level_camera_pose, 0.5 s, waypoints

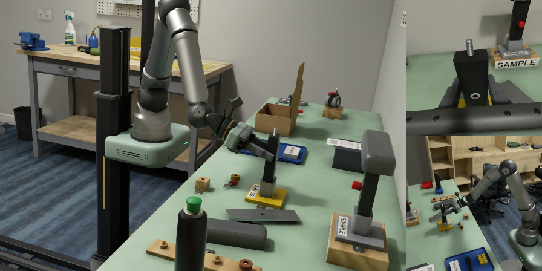R 213 387 1039, 89 33 -32, -34 0 -94, 43. Base. Camera 520, 2 32 95, 100 -7 0
R553597510589533468466500406043 B500500500

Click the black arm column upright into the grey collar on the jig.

R553597510588534468466500406029
